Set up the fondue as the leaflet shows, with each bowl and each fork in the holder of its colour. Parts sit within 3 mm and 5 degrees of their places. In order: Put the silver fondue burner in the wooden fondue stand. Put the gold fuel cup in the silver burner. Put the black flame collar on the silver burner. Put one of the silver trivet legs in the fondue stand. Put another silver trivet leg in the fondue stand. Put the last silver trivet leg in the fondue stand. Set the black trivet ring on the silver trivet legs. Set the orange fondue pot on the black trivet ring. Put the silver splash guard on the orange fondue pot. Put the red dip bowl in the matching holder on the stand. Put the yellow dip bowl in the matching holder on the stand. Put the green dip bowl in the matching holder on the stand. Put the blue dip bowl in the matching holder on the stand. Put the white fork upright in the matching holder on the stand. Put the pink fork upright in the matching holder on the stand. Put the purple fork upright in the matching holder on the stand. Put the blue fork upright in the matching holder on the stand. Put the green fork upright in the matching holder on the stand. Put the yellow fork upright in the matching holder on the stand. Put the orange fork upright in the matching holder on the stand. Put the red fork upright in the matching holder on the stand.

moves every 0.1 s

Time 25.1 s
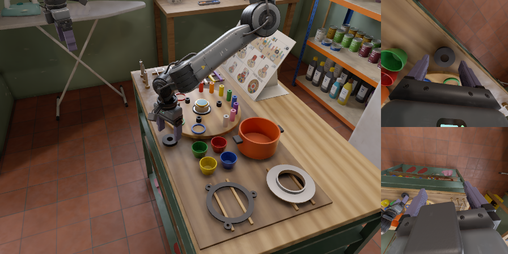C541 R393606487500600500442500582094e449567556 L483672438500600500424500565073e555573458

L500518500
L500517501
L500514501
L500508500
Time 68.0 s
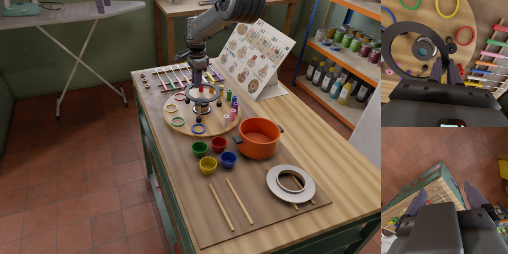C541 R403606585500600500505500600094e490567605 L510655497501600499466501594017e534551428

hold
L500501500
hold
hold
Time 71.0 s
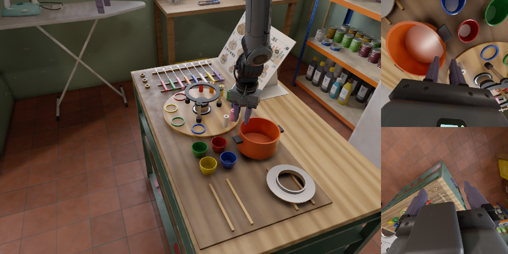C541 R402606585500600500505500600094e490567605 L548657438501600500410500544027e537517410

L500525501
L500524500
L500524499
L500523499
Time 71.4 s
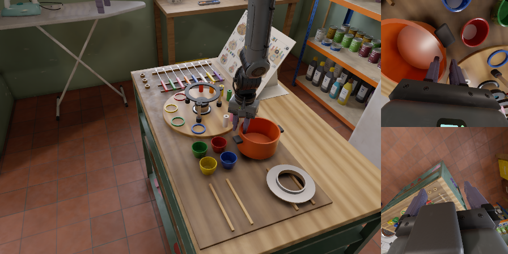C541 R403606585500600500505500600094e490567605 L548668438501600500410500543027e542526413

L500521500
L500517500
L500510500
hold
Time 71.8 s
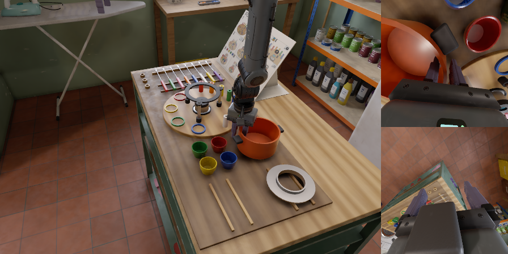C541 R403606585500600500505500600094e490567605 L548675438501600500410500543027e544532417

hold
L500500500500500500473
L500500500
hold
hold
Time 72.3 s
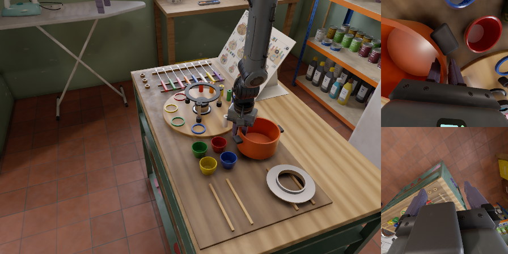C541 R403606585500600500505500600094e490567605 L548675438501600500410500543022e544532417

hold
hold
L500500500499500500500
hold
hold
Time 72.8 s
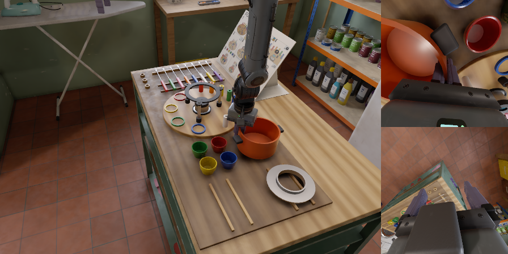C541 R403606585500600500505500600094e490567605 L548675438500600501410500543009e544532417

L500490500
L499480501
L497474504
L490471511
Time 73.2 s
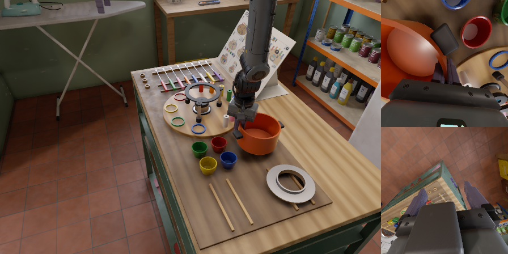C541 R403606585500600500505500600094e490567605 L547669439499600500410499543009e543527414

L480469521
L475467527
L470467531
L469468533
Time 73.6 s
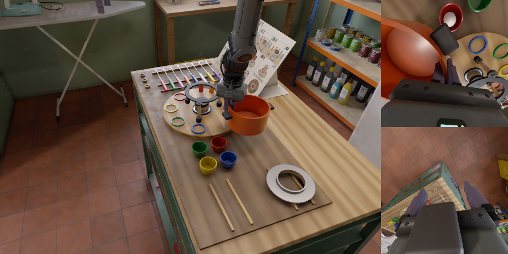C541 R403606585500600500505500600094e490567605 L537655451499600500410499543009e536519410

L467472535
L466476536
L465481538
L464486539
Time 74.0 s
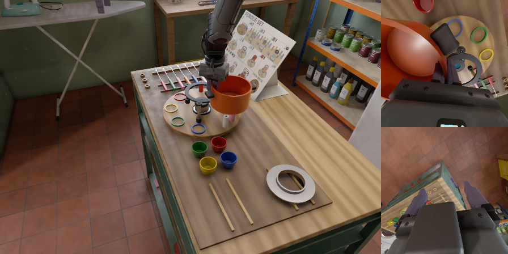C541 R403606585500600500505500600094e490567605 L522645467499600500410500543009e532520410

L462491540
L463494539
L467496536500500499500
L472497530
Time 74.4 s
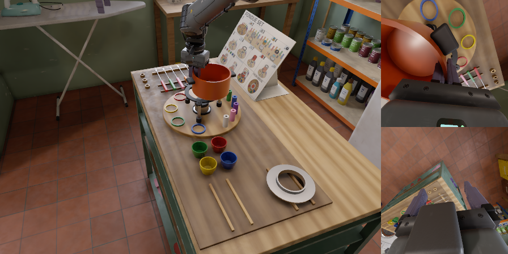C541 R403606585500600500505500600094e490567605 L507643482499600500410499543009e532536417

L481498520
L489498512
L497498505
L500499501499500497500
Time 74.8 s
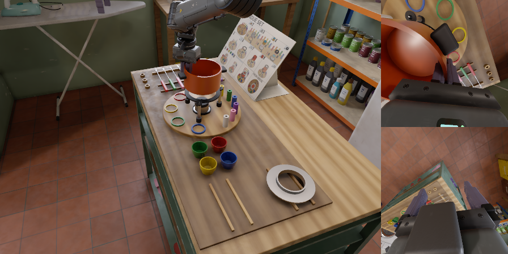C541 R403606585500600500505500600094e490567605 L499642490499600501410498543009e531544422

hold
hold
L504505498499500497500
L505511497
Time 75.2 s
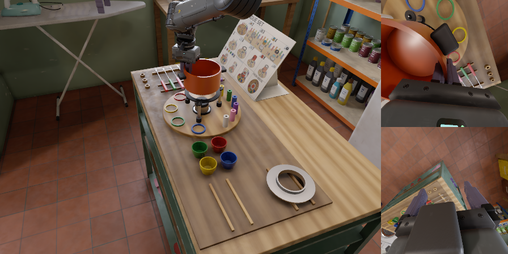C541 R403606585500600500505500600094e490567605 L499643490500600500410500543009e530546423

L504511498
L503509498
L502507500
L502509500500500499512
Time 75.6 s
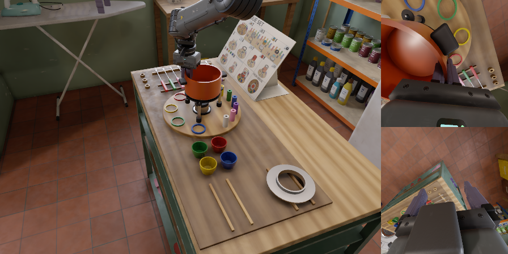C541 R403606585500600500505500600094e490567605 L500648490501600500410500543009e531547424

L502506500
hold
L501502499
hold
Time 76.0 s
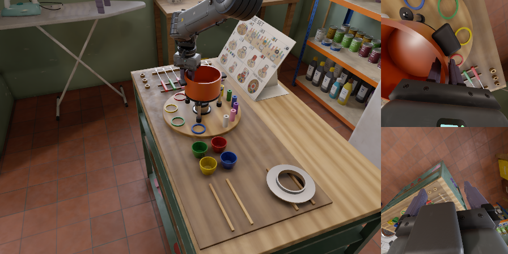C541 R403606585500600500505500600094e490567605 L500650490501600501410501543021e531547424

hold
hold
L500489500
L500477500
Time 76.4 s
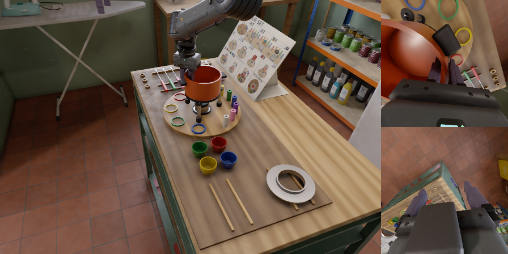C541 R403606585500600500505500600094e490567605 L500648490501600500410501543021e531547424

L500467500
L500463500
L501468497
L505477492499500500503
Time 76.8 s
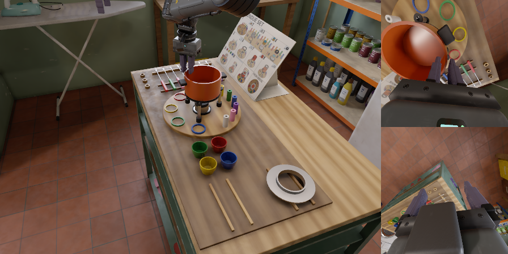C541 R402606585500600500505500600094e490567605 L500634489501600501410501543021e529543421

L513487483499501500500
L520493474500502500500
L526496466500503500500
L529497462501503500500
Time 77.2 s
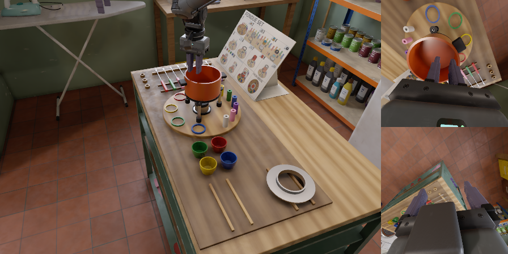C541 R403606585500600500505500600094e490567604 L509629479501600499411501545024e530525412

L533500457501503500500
L536502452500504500500
L536506450500504501500
L536511450500504501500
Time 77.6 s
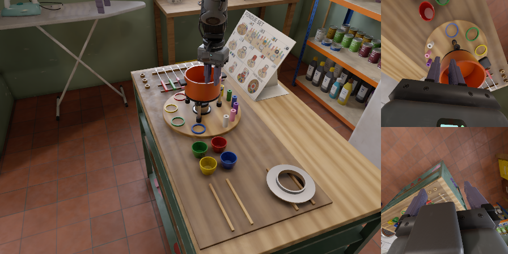C541 R402606585500600500505500600094e490567605 L524631459502600500414501550024e522502406

L536517452500504501500
L535521453500503501500
L535523454500503501500
L535524454500503500500
